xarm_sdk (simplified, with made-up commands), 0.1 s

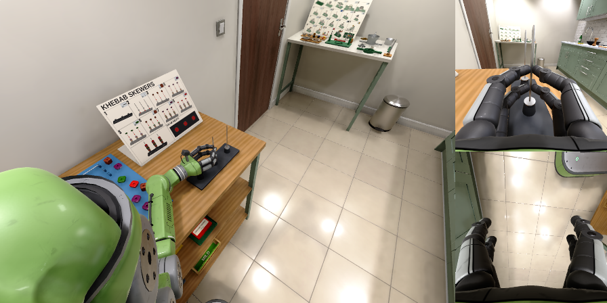R 369 -438 799, 0 0 -100, 0 100 0, 126, tips 18 -74 147, 18 74 147, -18 74 147, -18 -74 147. L 576 367 953, 95 -31 0, -31 -95 3, 0, tips 18 8 146, 18 -8 147, -18 -9 147, -18 7 147. Base. Head 29 46. Camera 103 38 1546, 61 33 -72, 48 -88 0
right.set_servo_cartesian([369.1, -437.9, 799.5, 179.9, -0.1, 180.0])
right.set_gripper_position(850)
right.move_thumb(18.4, -73.8, 146.7)
right.move_index(18.4, 73.7, 146.7)
right.move_middle(-18.4, 73.7, 146.7)
right.move_ring(-18.4, -73.7, 146.7)
left.set_servo_cartesian([576.4, 367.5, 953.1, 93.0, -88.4, 69.1])
left.set_gripper_position(0)
left.move_thumb(18.4, 8.1, 146.4)
left.move_index(18.4, -7.9, 147.0)
left.move_middle(-18.4, -8.7, 146.5)
left.move_ring(-18.4, 7.4, 146.6)
base.move(0.0, 0.0, 0.0)
head.move(28.5, 45.9)

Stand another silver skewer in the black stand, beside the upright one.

right.set_servo_cartesian([369.1, -438.0, 799.4, 180.0, -0.1, 180.0])
right.move_index(18.4, 73.6, 146.7)
right.move_middle(-18.4, 73.6, 146.7)
left.set_servo_cartesian([576.0, 367.8, 952.4, 92.8, -88.3, 69.3])
left.move_thumb(18.4, 9.1, 146.4)
left.move_index(18.4, -8.9, 147.0)
left.move_middle(-18.4, -9.7, 146.5)
left.move_ring(-18.4, 8.4, 146.6)
head.move(28.4, 45.9)
